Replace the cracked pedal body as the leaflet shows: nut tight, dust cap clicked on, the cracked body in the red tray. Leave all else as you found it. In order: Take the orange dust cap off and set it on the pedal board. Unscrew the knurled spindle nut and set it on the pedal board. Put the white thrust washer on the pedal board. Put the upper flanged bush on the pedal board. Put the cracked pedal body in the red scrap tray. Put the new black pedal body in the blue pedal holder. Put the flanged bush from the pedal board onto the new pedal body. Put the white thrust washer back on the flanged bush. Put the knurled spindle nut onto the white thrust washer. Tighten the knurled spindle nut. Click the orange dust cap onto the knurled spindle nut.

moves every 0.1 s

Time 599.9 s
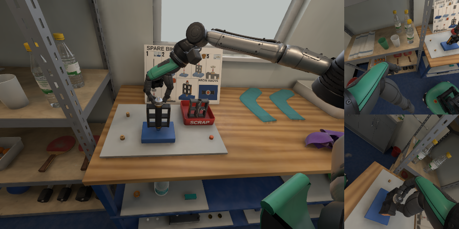C538 R492564355501600500401501510020t514528624i524564625m506563625r490540560l479539554e587520313 L383517263540591486533472410096t515512623i521394624m504394625r487393622l472396602e378531193 E472532

R502500500500551500500t503506499r500500497l500501498
R502500499500551499500
R502500499501551499500
R502501499501552499500i498492498r499501499l500501498e490484502
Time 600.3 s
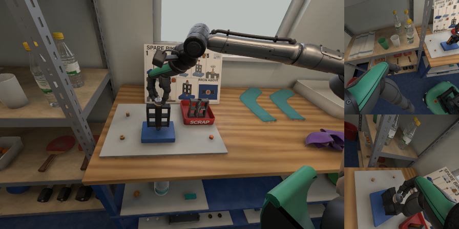C538 R492563354501600499425501567020t515528624i524565625m506563625r491540558l479540553e591517310 L383517263540591486533472410096t515512623i521394624m504394625r487393622l472396602e378531193 E472532

R502501499501553499500
R501501499501553499500e469476510
R501501499501553498500m500497499r500501499l500501499
R501500499500553498500
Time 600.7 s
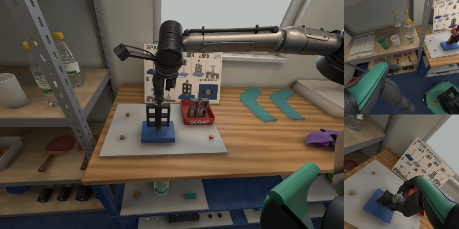C538 R493563354500600500499500600020t516528624i524564625m506562625r490541557l478542551e580508313 L383517263539591486533472410096t515512623i521394624m504394625r487393622l472396602e378531193 E472532

R501500499500554498500e450481511
R501500499501553498500t501508498r500502499
R500500499501553498500e450490507
R500500498500553499500
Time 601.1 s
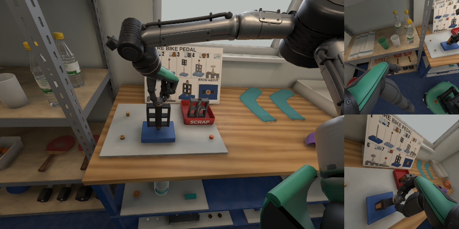C538 R493563354500600500569500573020t515527624i524563625m506561624r490543556l478542551e560502317 L383517263539591486533472410096t515512623i521394624m504394625r487393622l472396602e378531193 E472532

R500500498500553499500e455496502
R499501498500552499500e457493497
R499500499500551499500e462494495
R499499499500535499500t504506499i499495499m500500501l500500501
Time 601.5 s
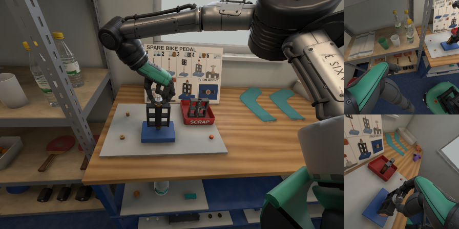C538 R492563353501600500600499509020t512527624i524563625m506561625r490543556l478542551e543500317 L383517263539591486533472410096t515512623i521394624m504394625r487393622l472396602e378531193 E472532

R500499499500516500500t506506499r500500501l501499501
Rm500499500r500499502l501499502
R501500500
Rt504506499
Rt501502500i500498500r500500499l500500499
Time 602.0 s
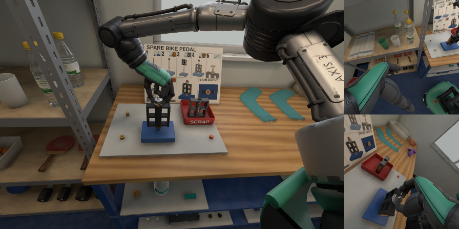C538 R492563353500600500600500502020t514527624i524564626m506561625r490542558l479541552e541501317 L383517263540591486533472410096t515512623i521394624m504394625r487393622l472396602e378531193 E472532

R500500501500501500500t500499500i500501500m500501500r500501499
Rt500499500i500501500m500502500
R500499500500499500500t500498500i500502500m500503501
R500497500t500498500i500502500m500503500
